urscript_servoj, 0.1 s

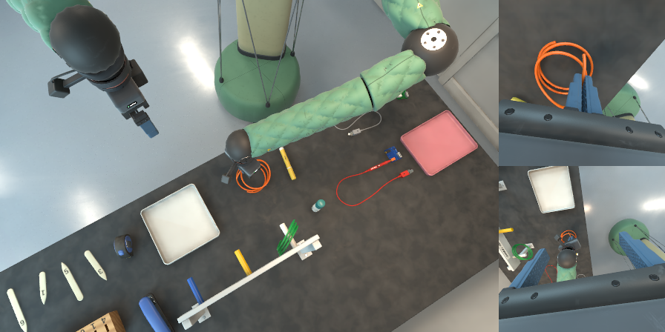R joints 104 30 -86 84 -79 102 -80, 864 -103 1308, -1 1 -100, -70 -71 0, 110. L joints 87 31 -109 92 86 -69 28, 817 92 863, 1 0 -100, -57 -82 0, 4. Torso joints 744. Camera 1116 175 1896, -29 -6 -96, -19 98 0
servoj([1.8138, 0.5281, -1.4980, 1.4639, -1.3802, 1.7782, -1.3982]) # right
rq_move(0) # right
servoj([1.5177, 0.5370, -1.8990, 1.6020, 1.4971, -1.2058, 0.4867]) # left
rq_move(246) # left
set_torso([0.744])

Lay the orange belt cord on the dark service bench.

servoj([1.4879, 0.5240, -1.9063, 1.5901, 1.4706, -1.1936, 0.4988]) # left
rq_move(254) # left
